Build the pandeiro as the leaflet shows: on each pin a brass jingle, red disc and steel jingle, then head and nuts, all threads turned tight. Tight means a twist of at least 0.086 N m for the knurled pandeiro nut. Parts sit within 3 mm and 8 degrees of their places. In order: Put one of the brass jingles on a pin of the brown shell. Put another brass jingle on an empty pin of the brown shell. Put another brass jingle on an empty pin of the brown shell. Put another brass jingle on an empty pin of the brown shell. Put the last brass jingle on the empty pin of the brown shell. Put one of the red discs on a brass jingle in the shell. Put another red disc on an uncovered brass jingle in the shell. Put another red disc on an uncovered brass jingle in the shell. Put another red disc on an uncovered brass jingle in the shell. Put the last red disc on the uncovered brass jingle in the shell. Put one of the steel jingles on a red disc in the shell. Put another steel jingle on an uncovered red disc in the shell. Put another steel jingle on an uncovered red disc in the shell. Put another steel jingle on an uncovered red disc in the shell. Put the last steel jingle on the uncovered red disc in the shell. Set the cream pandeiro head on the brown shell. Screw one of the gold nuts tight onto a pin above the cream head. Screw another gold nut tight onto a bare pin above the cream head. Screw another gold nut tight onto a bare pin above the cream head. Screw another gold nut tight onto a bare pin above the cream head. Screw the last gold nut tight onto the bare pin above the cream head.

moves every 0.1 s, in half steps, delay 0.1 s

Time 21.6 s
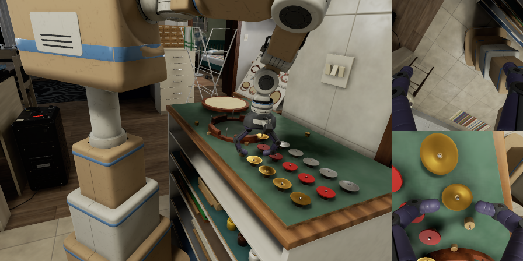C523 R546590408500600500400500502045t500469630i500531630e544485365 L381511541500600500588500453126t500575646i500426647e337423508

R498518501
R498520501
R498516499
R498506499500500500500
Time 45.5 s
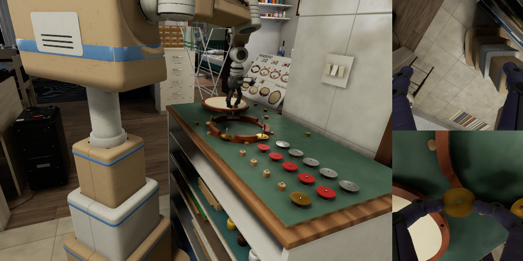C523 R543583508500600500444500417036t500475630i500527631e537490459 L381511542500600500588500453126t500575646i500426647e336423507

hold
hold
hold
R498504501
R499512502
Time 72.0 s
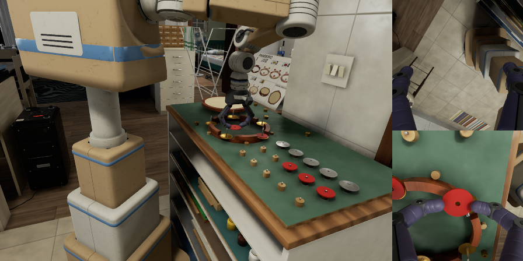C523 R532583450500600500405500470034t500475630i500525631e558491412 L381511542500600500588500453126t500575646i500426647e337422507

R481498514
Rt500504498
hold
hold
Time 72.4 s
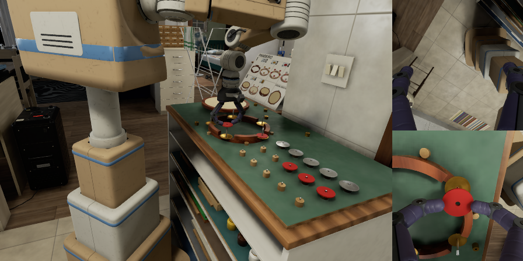C523 R529583453500600500406500467034t500475630i500525631e558492415 L381511542500600500588500453126t500575646i500426647e337422507

hold
hold
R499498496
hold
hold
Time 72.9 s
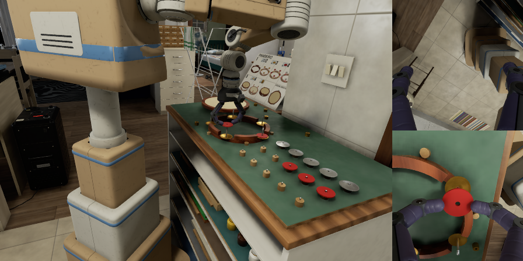C523 R529583453500600500406500467034t500474630i500525631e558492415 L381511542500600500588500453126t500575646i500426647e337422507

R499498498
hold
hold
R498504499
R498512499
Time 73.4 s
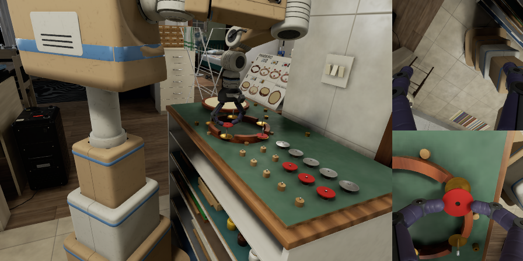C523 R529583453500600500406500467034t500474630i500525631e558492414 L381511542500600500588500453126t500575646i500426647e337422507

R498516499
R499516498
R498528499
R498538499
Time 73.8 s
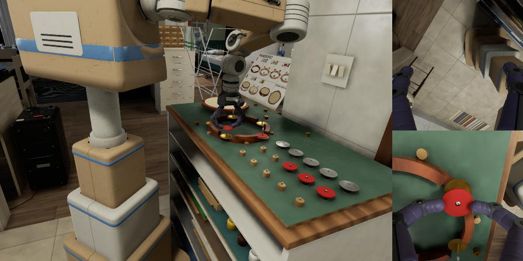C523 R529587453500600500406500467034t500474630i500525631e557493415 L381511542500600500588500453126t500575646i500426647e337422507

R498536499
R499526498
R499514498
hold
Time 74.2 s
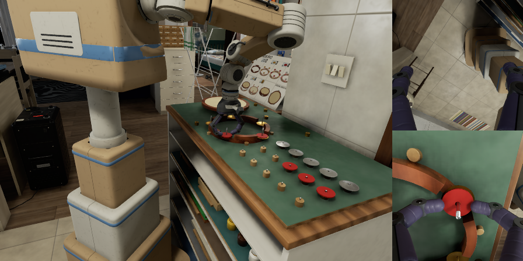C523 R529594453500600500406499467034t500474630i500525631e557498416 L381511542500600500588500453126t500575646i500426647e337422507

hold
Rt500505498
Rt500504499i500494498
Rt500501499i500498499
Rt500499500i500501500
Rt500496500i500504500
hold
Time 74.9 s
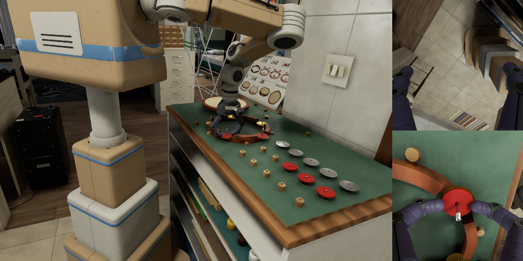C523 R529595453500600500406500467034t500474630i500525631e557498416 L381511542500600500588500453126t500575646i500426647e337422507

hold
hold
hold
R499494498
R499482498
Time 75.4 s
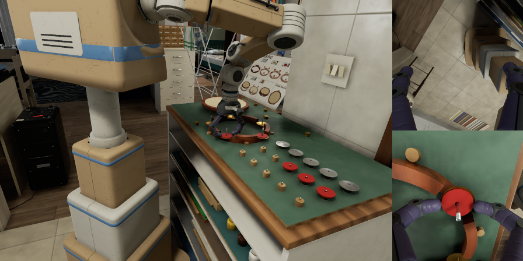C523 R529594453500600500406500467042t500470630i500529631e557498416 L381511542500600500588500453126t500575646i500426647e337422507

R499466496
R507448488
R519440473500504500500
R542454446500510500500
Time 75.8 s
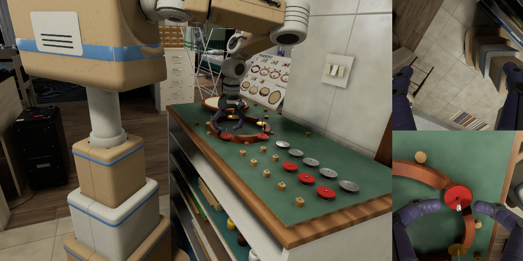C523 R530587451500600500406500467042t500470630i500529631e557495414 L381511542500600500588500453126t500575646i500426647e337422507

R564480421500516500500
R577494402500520500500
R583500394500520500500
R584500396499520498500
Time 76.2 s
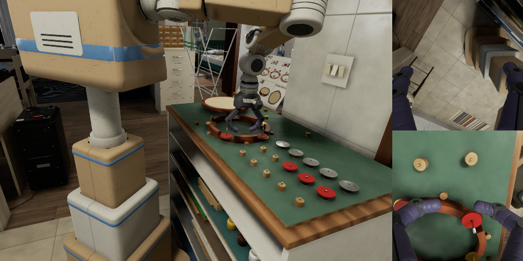C523 R544583435499600501402499478042t500470630i500529631e556489393 L381511541500600500588500453126t500575646i500426647e336422507

R586500395499520498500
R582498397499520498500
R581500399500520500500e467488439 Le501500502
R571510408500518500500
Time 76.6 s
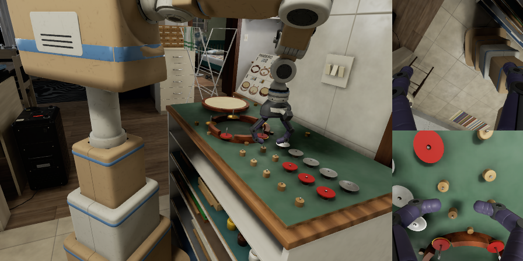C523 R561584414500600500400500492042t500470630i500529631e549484373 L381511542500600500588500453126t500575646i500426647e337422508

R556520427499514498500
R533528455499510498500
R515528481
R503518495
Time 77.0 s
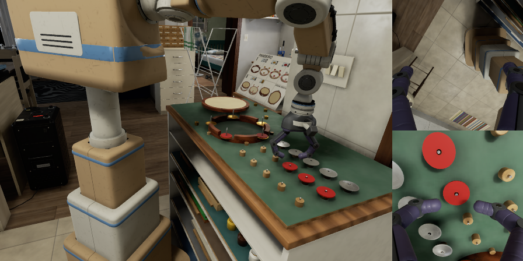C523 R572589401499600501400499502042t500470630i500529631e547483368 L381511541500600500588500453126t500575646i500426647e337423508

hold
R496496499499500498500
hold
hold
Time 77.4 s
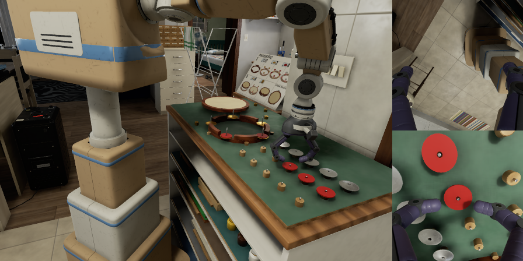C523 R572590400500600500400500502042t500470630i500529631e547484369 L381511542500600500588500453126t500575646i500426647e337423508

hold
hold
hold
R496496501
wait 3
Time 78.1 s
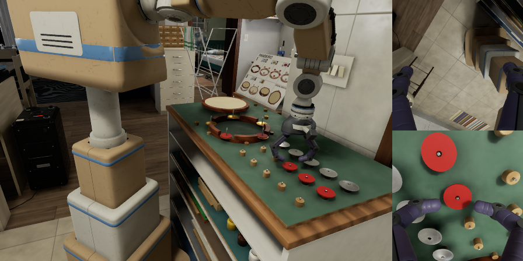C523 R572590401500600500400500502042t500470630i500529631e547484369 L381511541500600500588500453126t500575646i500426647e337423508

R498506499
R498516499
R496522499
R496518501
R498510501
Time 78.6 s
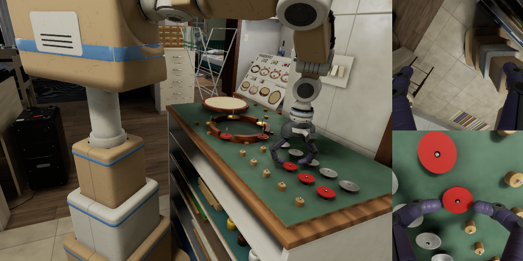C523 R572594401500600500400500502042t500470630i500529631e548485371 L381511542500600500588500453126t500575646i500426647e337423508

hold
hold
hold
R498494499
R498494499498500499500
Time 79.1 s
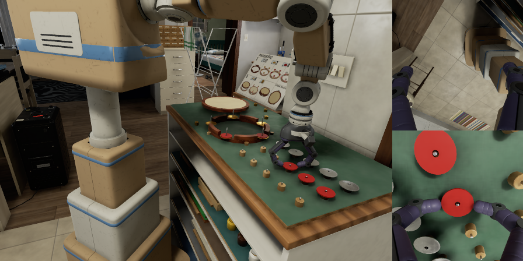C523 R572595401500600500400500502042t500470630i500529631e548485371 L381511541500600500588500453126t500575646i500426647e337423508

hold
hold
hold
R498498499502500499500t500505499i500497499
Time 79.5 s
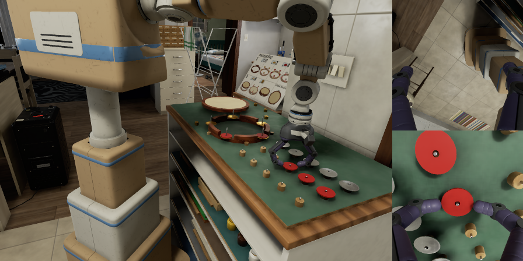C523 R572595401500600499400500502042t500470630i500529631e548485371 L381511542500600500588500453126t500575646i500426647e337423508

Rt500511496i500487495
Rt500505499i500495499
Rt500510496i500486494
Rt500515493i500477488
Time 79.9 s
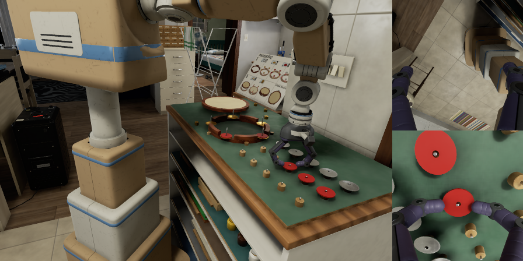C523 R572595401500600500400500502034t500475630i500526630e548485371 L381511541500600500588500453126t500575646i500426647e337423508

R496494499t500516492i500476487
R496482499i500476488
R496466501t500515492i500479490
R491446511501498502500t500513493i500481492
